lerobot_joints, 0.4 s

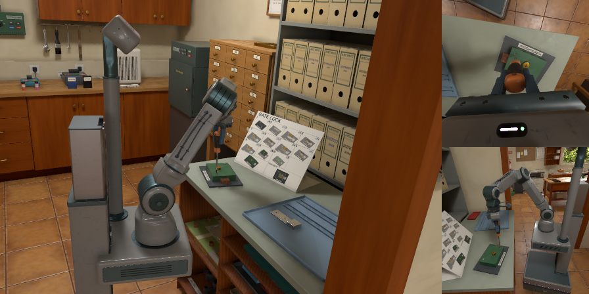R joints -4 32 70 92 -31 77 -131, 367 388 208, 0 1 -100, -47 88 1, 32. Torso joints 390. Base. Camera -32 -1119 750, 25 91 -35, 97 -24 7
{"j1.pos": -3.7, "j2.pos": 32.3, "j3.pos": 69.8, "j4.pos": 91.8, "j5.pos": -30.5, "j6.pos": 77.4, "j7.pos": -130.6, "grip.pos": 29, "t1.pos": 389.6, "forward.pos": 0.0, "left.pos": 0.0, "turn_left.pos": 0.0}

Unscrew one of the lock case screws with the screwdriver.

{"j1.pos": -10.9, "j2.pos": 26.0, "j3.pos": 56.2, "j4.pos": 91.3, "j5.pos": -22.1, "j6.pos": 74.4, "j7.pos": -84.6, "grip.pos": 20, "t1.pos": 389.8, "forward.pos": 0.0, "left.pos": 0.0, "turn_left.pos": 0.0}
